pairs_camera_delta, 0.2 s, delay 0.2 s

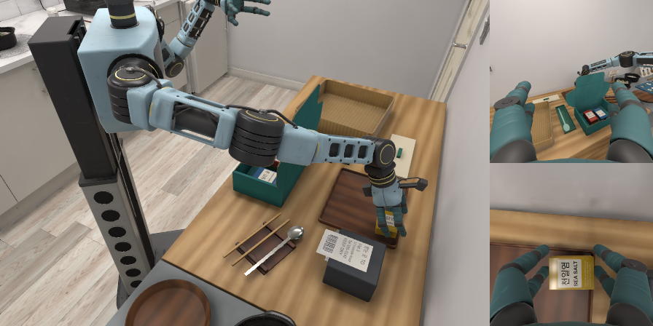R 389 148 859, 42 79 45, -38 60 -70, 62, tips 19 -39 131, 19 39 131, -19 42 131, -19 -42 131. L 20 -489 1080, 62 56 -55, -78 44 -45, 112, tips 19 66 131, 19 -66 131, -19 -66 131, -19 66 131. Base. Camera 730, 0 -76 -65

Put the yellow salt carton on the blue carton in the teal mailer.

R: position x=-43 y=-96 z=-28 rotation rx=-0.1 ry=-3.0 rz=-3.3 grip=+1 thumb thumb_x=+0 thumb_y=-1 thumb_z=+0 index index_x=+0 index_y=+1 index_z=+0 middle middle_x=+0 middle_y=-5 middle_z=-1 ring ring_x=+0 ring_y=+4 ring_z=-1 | L: position x=-1 y=+0 z=+0 rotation rx=+0.0 ry=+0.1 rz=-0.1 | base forward=+0 left=+0 turn_left=+0.0
